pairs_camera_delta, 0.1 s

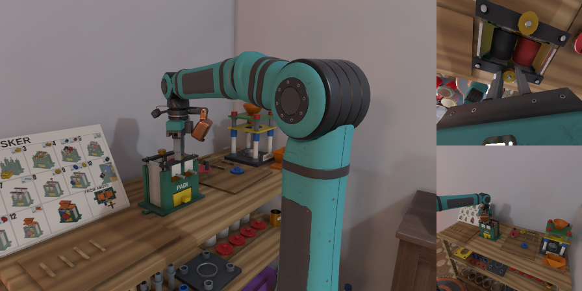R -127 31 988, 0 97 26, 17 -25 95, 26. Base. Camera 464, 0 -97 -26

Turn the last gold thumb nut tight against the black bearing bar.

position x=+0 y=+0 z=+0 rotation rx=-0.1 ry=+7.3 rz=+1.9 grip=-26 | base forward=+0 left=+0 turn_left=+0.0
